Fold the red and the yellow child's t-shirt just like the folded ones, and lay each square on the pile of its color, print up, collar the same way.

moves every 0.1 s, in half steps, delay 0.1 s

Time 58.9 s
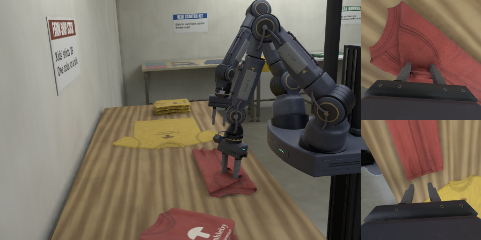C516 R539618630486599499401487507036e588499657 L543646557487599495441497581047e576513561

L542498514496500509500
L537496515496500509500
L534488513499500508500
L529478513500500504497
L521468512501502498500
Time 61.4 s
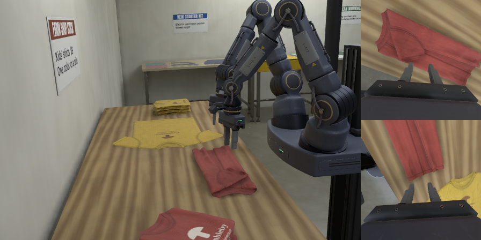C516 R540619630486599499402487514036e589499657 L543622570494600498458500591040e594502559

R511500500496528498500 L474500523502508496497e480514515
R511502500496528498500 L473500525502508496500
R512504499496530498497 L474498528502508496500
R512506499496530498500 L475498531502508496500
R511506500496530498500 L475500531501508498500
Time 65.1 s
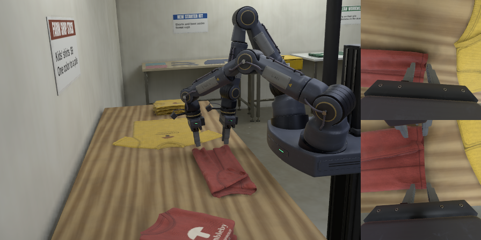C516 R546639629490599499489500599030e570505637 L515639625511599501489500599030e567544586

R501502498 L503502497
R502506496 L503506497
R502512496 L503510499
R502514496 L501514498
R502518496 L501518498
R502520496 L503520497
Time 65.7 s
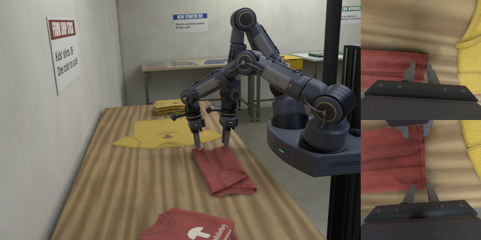C516 R546642629490599499489500599030e568507635 L515642625511599501489500599030e566545586

R502522496 L503522497
R502522496 L503522499
R502520496 L501520498
R502516496500500500497 L501516498500500500497
R503512497 L502512496500500500496
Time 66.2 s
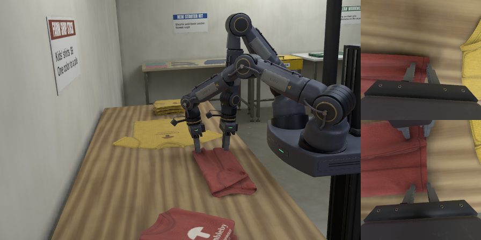C516 R546647628490599499489500599030e562511630 L515647625511599501489500599030e565549587

R503510499 L503510499500500500509
R503506499500500500496
hold
L502506496500500500500
hold
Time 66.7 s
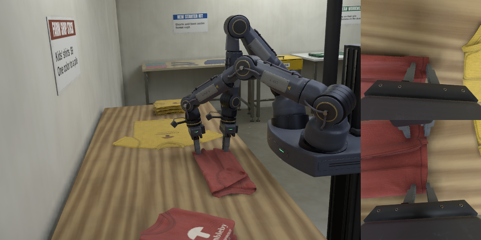C516 R546649628490599499489500599026e560513629 L515649625511599501489500599029e565550587

hold
R503504499500500500503
hold
hold
R502504496500500500495 L502506496500500500495
R502504496502500501490 L502506495500500500490
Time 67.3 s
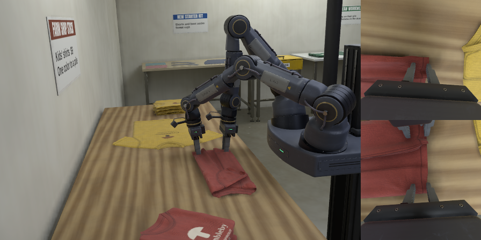C516 R546649628490599499489500599029e560513629 L515649625511599501489500599029e565550587

R502504495 L503506493
R502504495500500500494 L504506491498500499490
R502504495 L504506491498500499495
R502504495500500500496 L504506491498500499493
R503504493 L504506491
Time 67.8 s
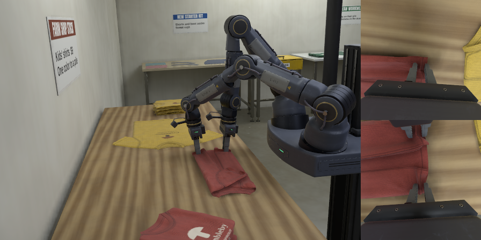C516 R546649627490599499489500599016e560513628 L515649624510599501490500599019e565549587

R503504493500500500497 L504506491500500500491
R503506493 L504506491
R503506493500500500497 L504506491498500499496
R503504493 L504506491
R502506495 L504506491
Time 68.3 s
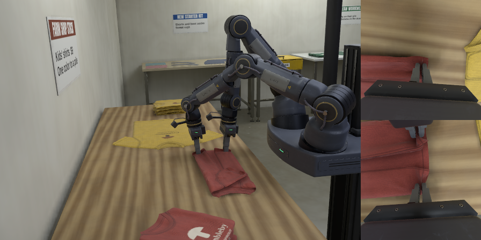C516 R546649626489599499489500599006e561512626 L515649623510599501490500599006e565548586

R503506493 L502506490
L502506490
hold
L503506493500500500500
hold
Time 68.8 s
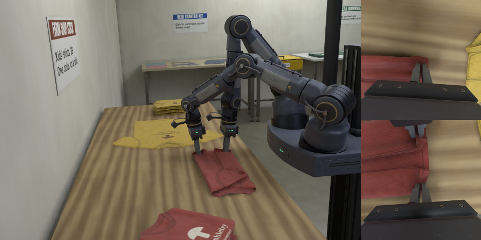C516 R546649625489599499490500599006e561513626 L515649622510599501490500599006e564548586

hold
hold
R503496493 L503498493
R504486491503500499500 L505488489503500499500
R504474486504500500500 L504474486504500500500
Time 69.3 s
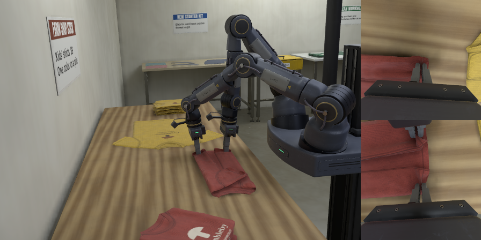C516 R546648625489599499490500599005e561512626 L515648622511599502489500599005e565547586

R505460485506500501500 L506458483506500501500e508460486
R506450481508500501500 L505448480508500501495
R505446478510500502500 L504446476508500501500
R504446471510500502500 L502446470508500501500
R503450469508500501500 L505450469508500501500
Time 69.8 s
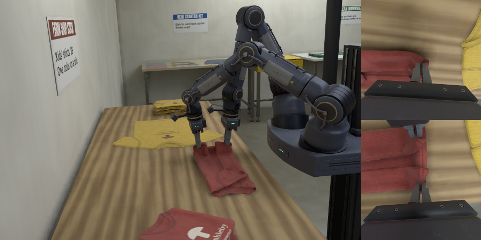C516 R547637620489599506490493599005e573504622 L516637617510599508489493599004e566537580

R505450465509500500500 L507450466511500500500
R506452461509500500500 L506450461509500500500
R506454457510500502500 L506452457508500501500
R507456455508500501500 L507456455508500501500
R508460453508500501500 L508460453508500501500
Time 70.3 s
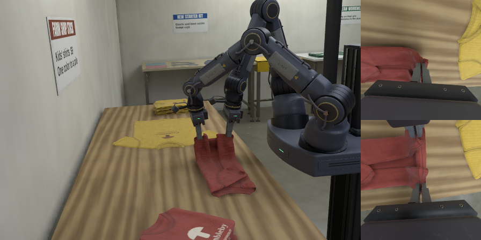C516 R548625611488598514490485598005e587498619 L517625607509598516490485598003e569524569

R508466453509500500500 L508466453509500500500e512466455
R507472450511500500500 L509470451509500500500
R508476449511500500500 L508474449511500500500
R508480447510498502500 L507478446511500500500e499478423
R509480445508500501500 L507480444510500502500e496484411
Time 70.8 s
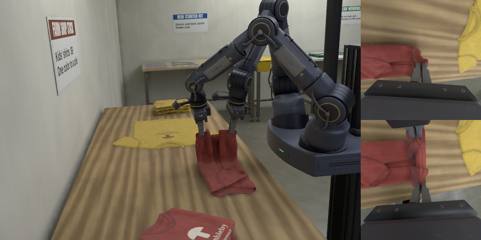C516 R549617598487597522490476597005e594497614 L518617595508597524490477597003e572515556

R508482442508500501500 L508482442510500502500e497488404
R508484442511500500500 L508484442511500500500e500492408
R508488442511500500500 L508488442511500500500e501498410
R508492442511500500500 L508492442511500500500e504502414
R508498442510500502500 L508496442511500500500e506504419
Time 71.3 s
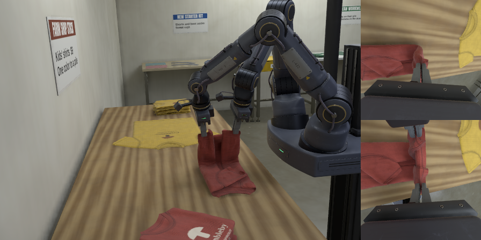C516 R551613583486594531490468594005e598500603 L520613580507594533490468594003e572512533

R508502442510500502500 L508502442511500500500e506508424
R507508444508500501500 L510508443510500502500e506514424
R507512444509500500500 L507512444508500501500e504520423
R509518445509500500500 L507516444509500500500e505526421
R509522445510500502500 L508520447511500500500e504532423
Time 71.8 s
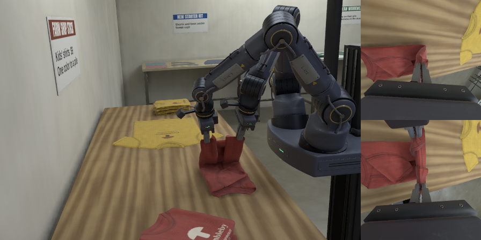C516 R553615568486591539490459591005e599507590 L521615565506591541490460591003e573514513

R508522447510500502500 L508524449511500500500e508532429
R508524449508500501500 L507524450510500502500e508534433
R507526455508500501500 L508526453510500502500e509538436
R506530457508500501500 L507528455510500502500e509542436
R506534457511498500500 L506534457511500500500e507554431
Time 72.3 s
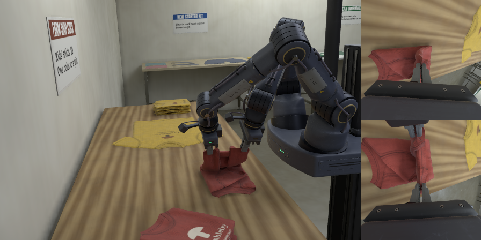C516 R554621555485587547491451587005e599518576 L523621551505587549491451587003e575523494

R505538459511500500500 L505540459511500500500e509566427
R506542461510500502500 L506542461511500500500e511574426
R507544464508500501500 L507544464510500502500e516578430
R507544466510500502500 L507544466510500502500e519584434
R505544469511500500500 L506544468511500500500e523590438
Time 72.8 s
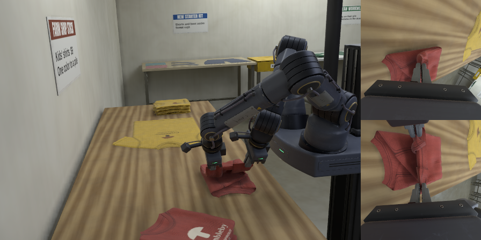C516 R556632544484582555491443582005e598533565 L524632541505582557492443582003e578539476

R506542472511500500500 L504540471511498500500e525590445
R505536478508500501500 L505536478510498502500e524584456
R504528486508500501500 L504528486508500501500e518566471
R502520490 L504520491506500501500e513548482
R502510496 L502510496e506524492
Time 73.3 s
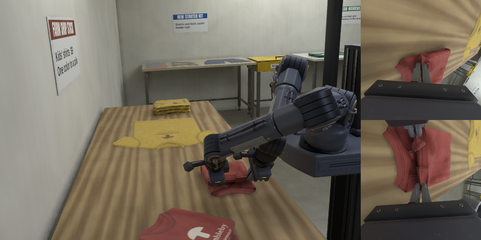C516 R556642537483576562492436576005e597551557 L525642534504576565492436576003e585562463

Le504510495
hold
hold
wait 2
R501498503502500501500 L500498504
R500498504 L501498507
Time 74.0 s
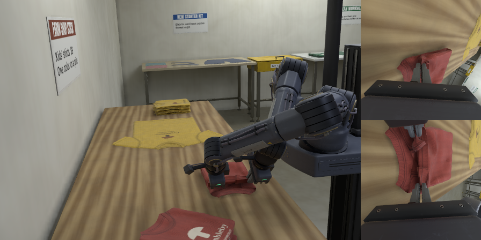C516 R556642537483576562492436576005e597551557 L525643534504576565491436576003e585563463

hold
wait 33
R501500503500500500517 L502498501500500500519
hold
hold
R502498501
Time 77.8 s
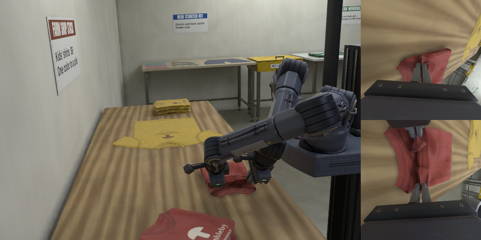C516 R556643537483576563492435576005e597552557 L525643534504576565491436576003e585563463

hold
hold
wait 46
R502492495496500500500 L502494495497500501500
R503486488494500499500 L503486488494500499503e509500495
R504478482491500500500 L504478482491500500500e514496493
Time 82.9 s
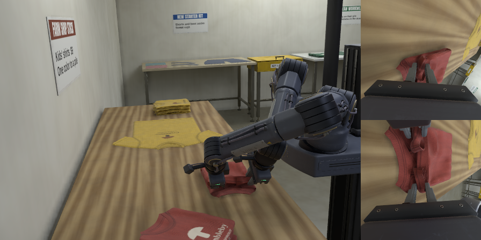C516 R556642537483576562492436576022e597552557 L525642534504576565491436576022e585562463

R505472480489500500506 L504470482487500499506e513490495
R504460486481500498500 L504460486481500498500e506462505
R502450495477500496509 L502452495477500496504e494440519
R502448501473500497500 L502448501475500497500
R503454503473500497503 L502452505473500497503
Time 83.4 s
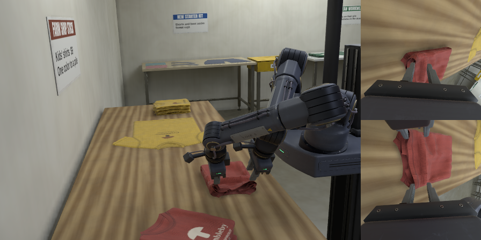C516 R557634533484584552491447584031e597541561 L526634529505584554491447584032e587555464

R501456513470500498500 L501456513470500498500
R498462523470500498500 L498462523470500498500
R498466534473500497503 L499468532473502497500
R499474537477500498504 L500476535477502496503
R499482530483500499500 L499482532481500498500
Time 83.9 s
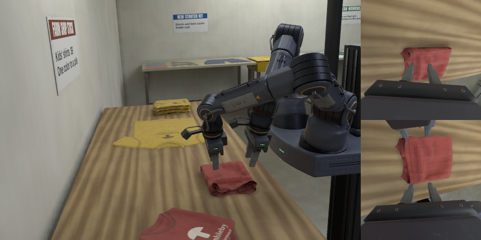C516 R556623538487595527490471595038e597518577 L525623534507595529490471595038e580537477

R500488524487500499500 L500488524487500499500
R501494513 L501492513494500499500
hold
hold
hold
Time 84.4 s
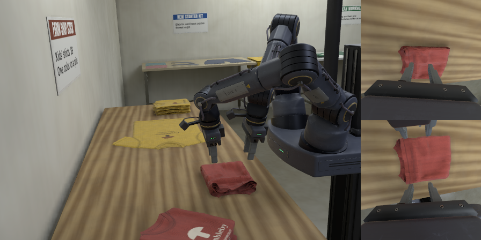C516 R556621541487597520489479597038e596514581 L525621538508597522490479597038e577535480

R501498513497500501500 L501500513497500501500
R498498523494500499500 L500500524494500499500
R496500538490500498500 L498500539490500498500
R496502549489500500500 L496500549487500499500
R495504555487500499500 L496504557487500499500
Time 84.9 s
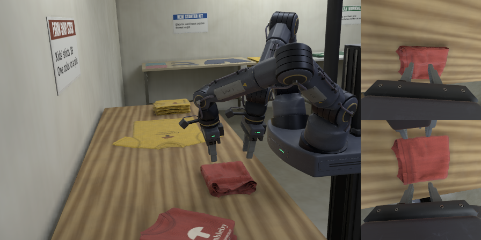C516 R555621545488598516489483598038e595512585 L525621542509598518489483598038e574534484

R496506557485500500500 L497506560485500500500
R495508559483500499500 L496508557483500499500
R495510555483500499500 L497510556483500499500
R494512552484500497500 L497512551483500499500
R497514547484500497500 L497514547483500499503
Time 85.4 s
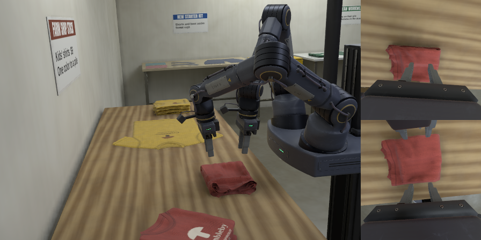C516 R554623560489599502489496599038e592505597 L523623557510599505489496599038e563534498

R497516545486500498500 L496516544486500498500
R496522542487500499500 L498522543487500499500
R497534540489500500500 L497532540489500500500
R498546539489500500500 L498546539489500500500e467536549
R499552530492500499500 L498554528492500499500
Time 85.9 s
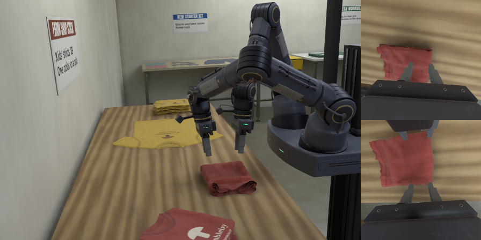C516 R552629571491599490489509599038e584503607 L522629568512599492489509599041e554537513

R500554520494500499500 L501556518494500499500
R502552510496500500500 L502552510496500500500
R503546503 L503544503
R502536501 L502534501
R501524498 L500524500
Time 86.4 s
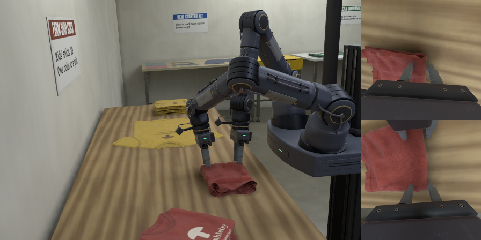C516 R552643575491598485489514598038e573510604 L522643572513598486490515598041e548546521

R501512498 L502512501
R502504501
L502498501
hold
hold
hold
